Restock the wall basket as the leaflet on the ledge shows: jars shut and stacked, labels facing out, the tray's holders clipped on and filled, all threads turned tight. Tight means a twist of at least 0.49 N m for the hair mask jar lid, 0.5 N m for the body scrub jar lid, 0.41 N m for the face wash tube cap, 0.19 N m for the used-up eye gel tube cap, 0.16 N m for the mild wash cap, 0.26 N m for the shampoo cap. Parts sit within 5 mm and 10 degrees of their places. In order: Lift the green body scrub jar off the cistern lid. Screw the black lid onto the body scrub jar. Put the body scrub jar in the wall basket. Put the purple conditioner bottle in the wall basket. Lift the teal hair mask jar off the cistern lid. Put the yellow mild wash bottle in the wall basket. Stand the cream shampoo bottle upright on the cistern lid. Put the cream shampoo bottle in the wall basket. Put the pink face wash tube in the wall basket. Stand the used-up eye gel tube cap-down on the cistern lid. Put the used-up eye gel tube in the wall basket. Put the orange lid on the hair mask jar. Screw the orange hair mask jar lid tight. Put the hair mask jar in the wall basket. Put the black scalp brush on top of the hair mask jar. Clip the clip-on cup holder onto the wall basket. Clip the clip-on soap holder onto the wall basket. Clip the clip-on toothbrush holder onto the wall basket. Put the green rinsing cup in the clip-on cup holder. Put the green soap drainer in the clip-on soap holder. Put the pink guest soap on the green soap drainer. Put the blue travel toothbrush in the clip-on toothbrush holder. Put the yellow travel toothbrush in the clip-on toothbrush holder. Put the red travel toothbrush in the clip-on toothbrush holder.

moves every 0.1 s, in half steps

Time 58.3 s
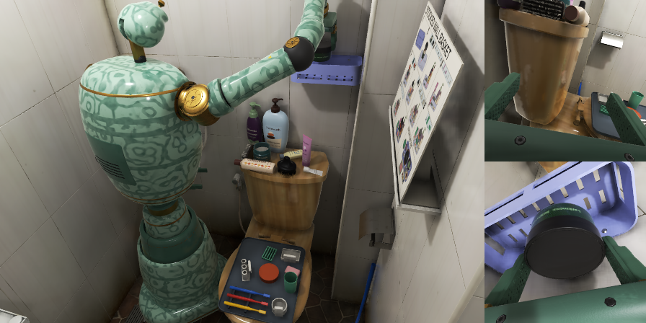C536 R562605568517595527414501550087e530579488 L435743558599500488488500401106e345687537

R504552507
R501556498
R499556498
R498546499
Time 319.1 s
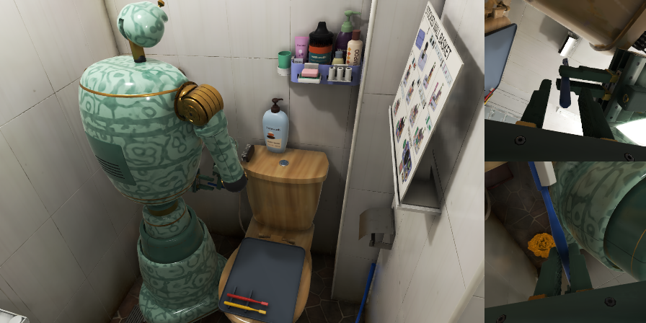C536 R452751550474595484459474412010e477688487 L445749553590499457511404525045e358690559

hold
R510498495
R527498487
R543490475498500499500
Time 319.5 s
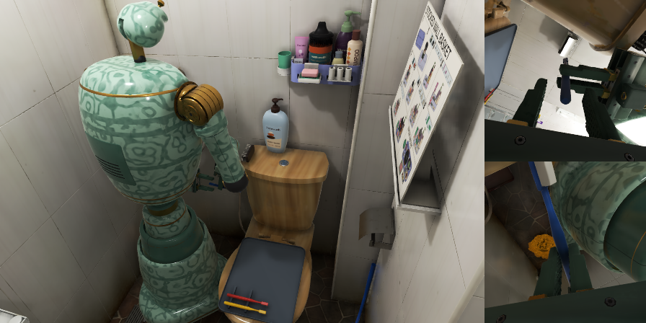C536 R455751548474595484459474412010e479688486 L445749553590499457511404525045e358690559

R549474466495500494500
R550444464493496488500
R546410470488492478500
R547388482487488473500e572470523
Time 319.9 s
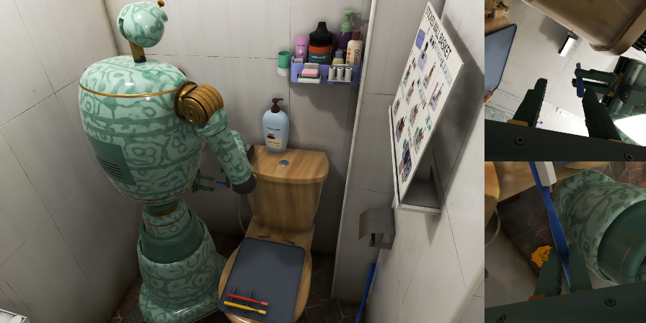C536 R465739541483596479459474412010e487685481 L445749553590499457511404525045e358690558

R553384497491486473500e622438554
R560386507495486476500e653400577
R566388511495486476500e646374586
R565386513496486478500e618360582
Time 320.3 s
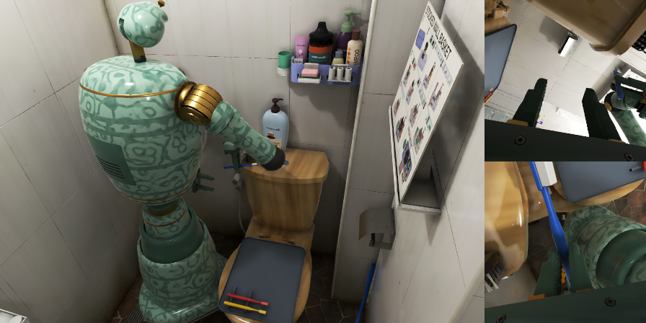C536 R475718542503597476463479409010e514666495 L445749553590499457511404525045e358690559

R564386516500488479500e589362565
R563384518502486478500e568366553
R563386520504486478500e550368542
R562384522504486480500e538370528
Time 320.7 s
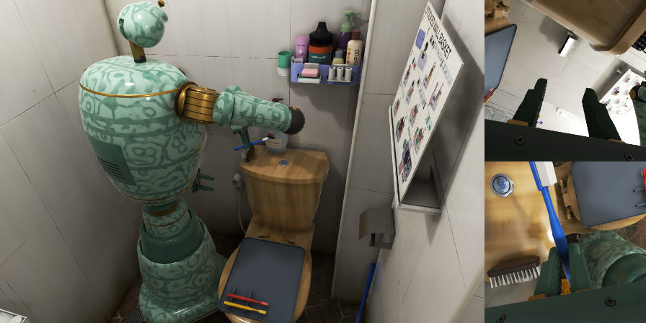C536 R489694545521595479470486406010e530638506 L445749553590499457511404525045e358690558

R560384523506486481500e529370515
R558382521508486479500e520370504
R559382519508486479500e511380491
R558382517508486479500e507388477
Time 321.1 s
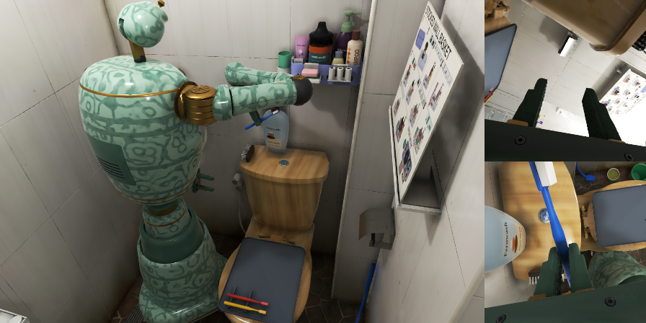C536 R502670550536592487479494402010e535612506 L445749553590499457511404525045e358690559

R558382515510486480500e498396470
R561382513510486478500e493404459
R562384509510486478500e493422452
R563386506511486476500e493436444
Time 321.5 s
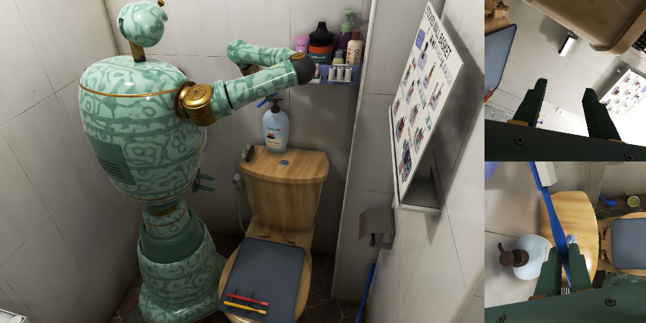C536 R515645553551586498490504401010e534592497 L445749553590499457511404525045e359689559

R566386500512486474500e492450441
R570388497512486474500e494470440
R573390492514486473500e498488435
R581396486513488470500e501506438
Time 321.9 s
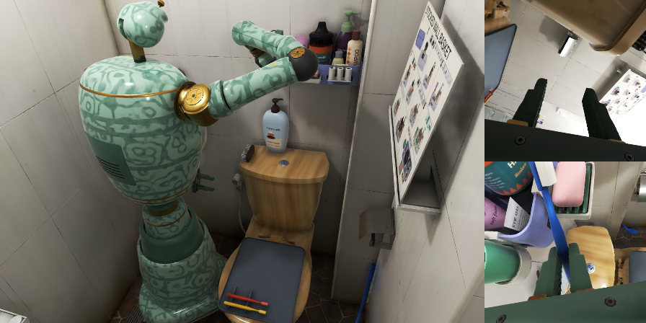C536 R531618553566574513503514401010e533586484 L445749553590500457511404525045e358690559

R589402480512488466500
R595412473511490463500
R603424467509492461500
R612438464506494458500
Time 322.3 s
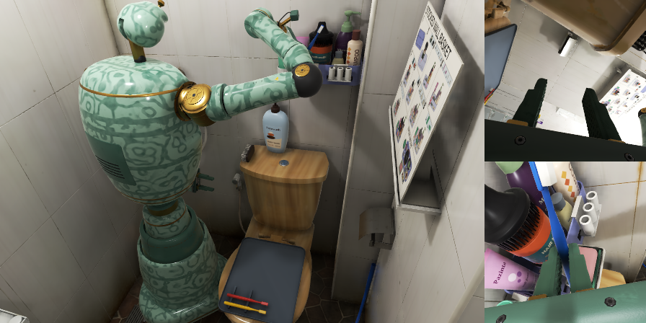C536 R549601549579557523514519403010e534594471 L445749553590500457511404525045e358690559

R619456462501496452500
R619476463495500451500
R610494471490506454500
R589506482488508461500
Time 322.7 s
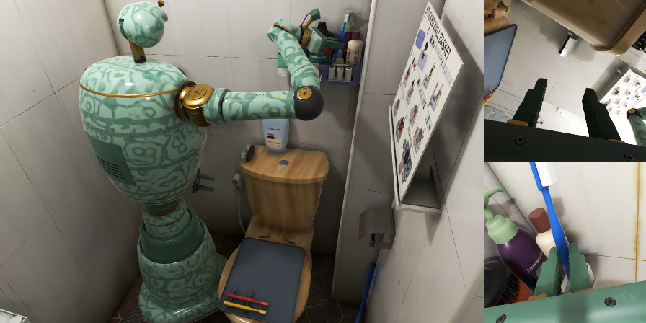C536 R576593540594527522520511403010e533604461 L445749553590500457511404525045e358690559

R560512494489506474500
R531510501492504485500
hold
hold
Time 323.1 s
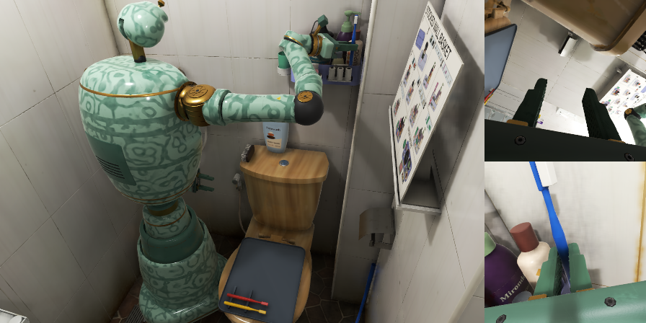C536 R585595539597515518518502402010e533606460 L445749553590500457511404525045e358690559

hold
hold
R500500500
R499500502
R498504506500498500500
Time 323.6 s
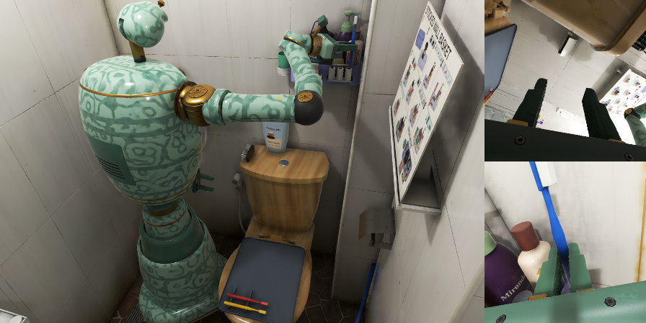C536 R585595540597515518518502402010e533606460 L445749553590500457511404525045e358690558

R499508512498496499500
R499512510
R498512506500498500500
R499508502
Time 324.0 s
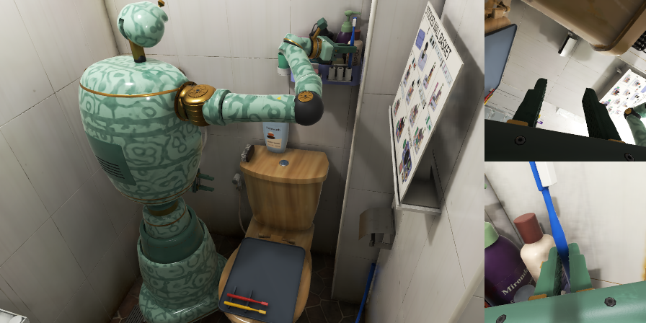C536 R585597542597515520520502402010e533607460 L445749553590500457511404525045e358690558

hold
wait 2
R498500499
R498506499
R498510499
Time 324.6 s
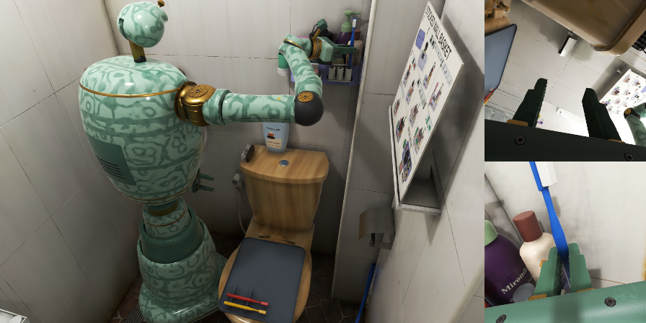C536 R585598542597515520520502402010e533607460 L445749553590500457511404525045e358690558

R500512500
R500500500
hold
hold
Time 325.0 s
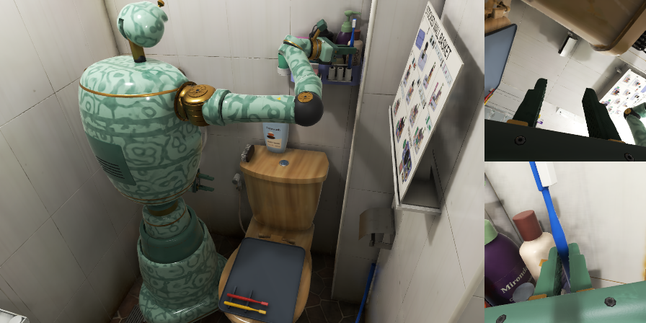C536 R585598542597515520520502402010e533607460 L445749553590499457511404525045e358690559

hold
hold
hold
R500500500
hold
R500502500
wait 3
R500504500
hold
hold
R501502502
R504504501
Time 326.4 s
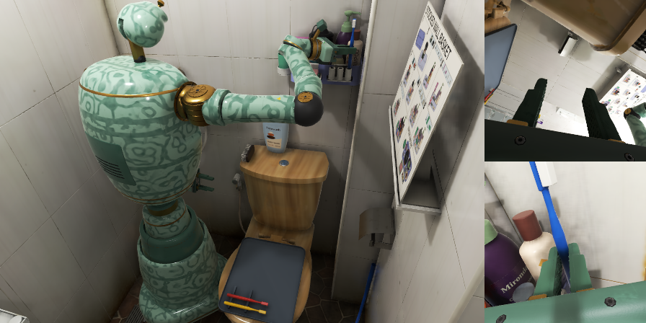C536 R585598542597515520520502402010e533607460 L445749553590499457511404525045e358690559

R502504499
hold
R501502496
R499502498
R497504497
